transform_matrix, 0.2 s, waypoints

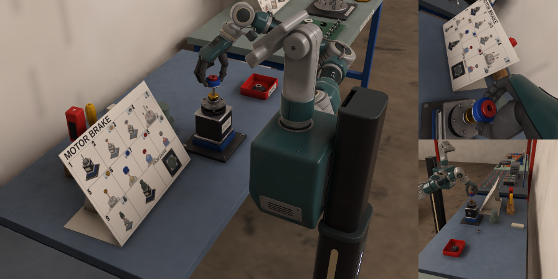R 439 -316 1004, 1 0 -100, 61 79 1, 38, tips 14 21 124, 24 74 125, 6 73 125, -10 43 56, -22 42 51. Base. Camera -276 972 1803, 41 -71 -57, -87 -48 -2
matrix: -0.793 0.609 0.012 0.439 0.609 0.794 0.001 -0.316 -0.009 0.008 -1.000 1.004; gripper: 0.038; thumb: 0.014 0.021 0.124; index: 0.024 0.074 0.125; middle: 0.006 0.073 0.125; ring: -0.010 0.043 0.056; little: -0.022 0.042 0.051
base: 0.000 0.000 0.000

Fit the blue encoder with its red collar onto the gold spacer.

matrix: -0.784 0.620 0.015 0.439 0.621 0.784 0.001 -0.316 -0.011 0.010 -1.000 0.972; gripper: 0.023; thumb: 0.018 0.050 0.116; index: 0.022 0.057 0.121; middle: 0.006 0.059 0.120; little: -0.021 0.041 0.052
